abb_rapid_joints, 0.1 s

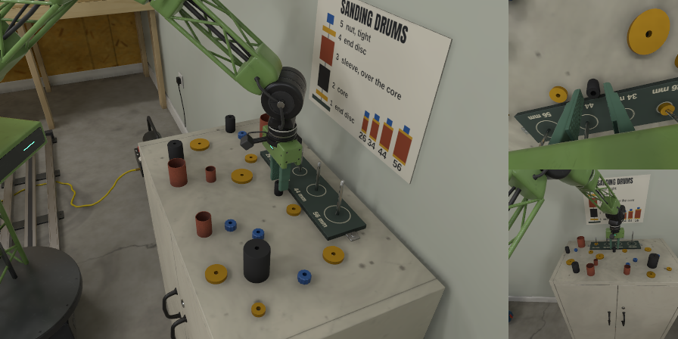R joints -1 47 83 0 50 -34, 976 13 31, 0 0 -100, -57 82 0, 35. Torso joints 618. Base. Camera 1069 -783 656, -15 79 -59, 98 20 1
MoveAbsJ [-0.8,47.0,83.4,0.3,49.8,-34.0], vmax, fine, tool0;
g_MoveTo 35.0;
Set_torso [617.9];
Set_base [0.0,0.0,0.0];

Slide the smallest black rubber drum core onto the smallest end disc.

MoveAbsJ [-0.8,47.8,83.9,0.3,48.4,-34.0], vmax, fine, tool0;
Set_base [-0.1,0.0,0.0];
